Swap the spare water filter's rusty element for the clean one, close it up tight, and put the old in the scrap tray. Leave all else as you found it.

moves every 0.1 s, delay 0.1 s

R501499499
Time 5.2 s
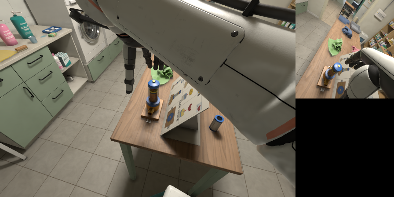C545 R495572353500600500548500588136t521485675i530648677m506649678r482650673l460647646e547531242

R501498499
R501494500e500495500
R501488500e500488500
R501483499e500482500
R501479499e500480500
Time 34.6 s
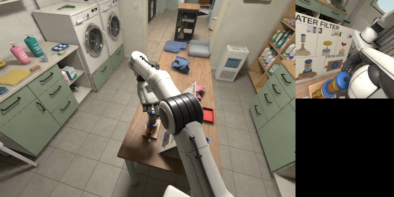C545 R509654380501600500546500411064t521524677i534609678m509609678r486557594l469555584e523573310

R500499499500499501500t500504500i500496500m500496500
R500499499500498501500t500506500i500494500m500494500
R500499498500497501500i500494500
R500499498500497500500t500505500i500494500m500494500
R501499498500497500500t500504500i500493500m500500499
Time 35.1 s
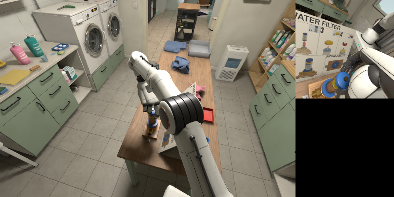C545 R509654380500600500549500413053t522529677i534603678m509604678r486557594l469555584e523573310

R501499499500495500500t500504500i500493500
R500499499500480500500t500501499i500498499m500498499
R500499498500463500500t501513497i499493498m500492499r500501498l501501499
R499498498501453499500t501524494i498487496m500486497r500500496l501501496
R499498498501449499500t502533491i498483496m500484495r500500496
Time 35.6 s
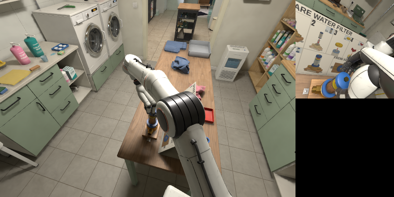C545 R509654380499600499579500439048t522532676i534600678m509601678r486557593l470556584e521568305

R500498498501447499500r500500496l501501496
R500498498501447499500r500500496l501501497
R500498497501448499500t501532491r500500496l501501497
R501498497501448500500r500501496l500501497
R501498497501451500500r500501496l500501497
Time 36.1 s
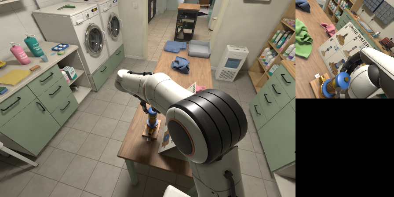C545 R508654380499600499591501542046t523532676i534599678m509601677r486557586l470557577e526544280

R501498497502452500500
R502498497502452500500r499501496l500501497
R502498497501452500500
R502498498501461500500
R502498498501473501500r500502498l500501499
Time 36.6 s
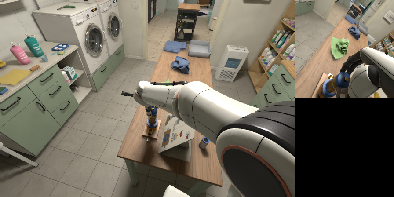C545 R508654379501600499526501596046t523533676i534599678m509601677r486559581l469559573e538535264

R502498498501482501500
R502498498501484501500
R502498498501485501500
R502499498500486501500
R502499498500485500500
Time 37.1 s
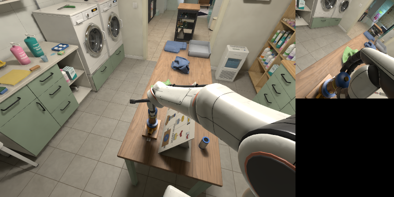C545 R508654379500600500495500600046t523533676i534599678m509601677r486560580l469560572e541534262

R502499498500485500500
R502499498500486501500
R502499499500487501500
R502499499500488501500
R502499499500488501500
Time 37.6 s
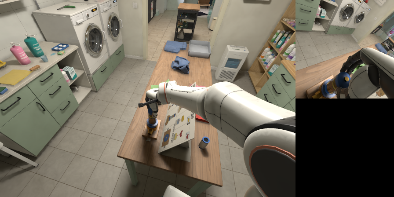C545 R508654379500600500469500595046t522533676i534599678m509601677r486560580l469560572e543534263

R502498499500487501500
R502498499500487500500
R502498499500487500500
R501498499500485501500
R502498499500480501500
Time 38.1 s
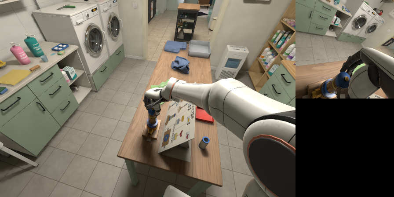C545 R508654379501600500446500584046t522533676i534599678m509601677r486560580l469560572e544535266

R502498499500477501500
R501498499500476501500
R501498500500473501500
R501498500500465501500
R501498500499457501500
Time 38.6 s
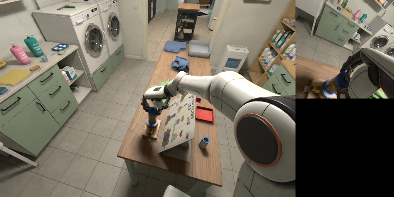C545 R508654379501600501412500547046t522533676i534599678m509601677r486560580l469560572e546539276

R501497500499453500500
R501497500499450500500
R501497500499449501500
R501497501498450500500
R500496500498463500500
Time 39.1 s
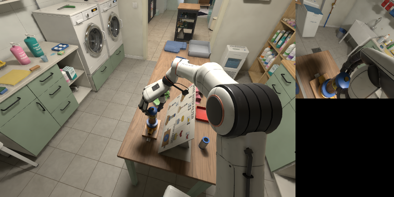C545 R509653378500600502406500466046t522533676i534599678m509601678r486560580l469560572e545551294

R499494500498484500500
R500494499
R500496499499500499500
Rt501531492m499484495r499501499
hold
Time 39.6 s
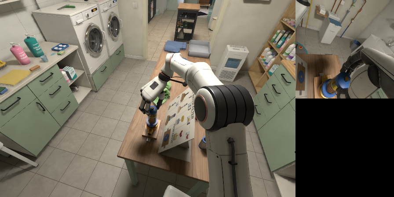C545 R508652379500600500417500444046t521533676i534599678m509601678r486560579l469560572e543558302

hold
hold
R501498498
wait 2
R500497498500501500500
R500488498500503500500
R501478498500507500500
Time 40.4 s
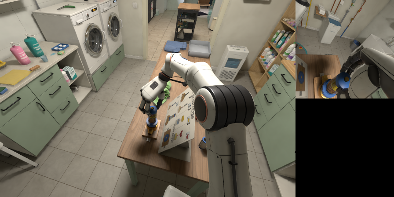C545 R508650379500600500416500446046t521533676i534599678m508601678r485561579l469560572e543557301

R501467498500511501500
R501460498500513501500
R501452499501515500500t503531491
R500451500500517500500
R498455508500517500500
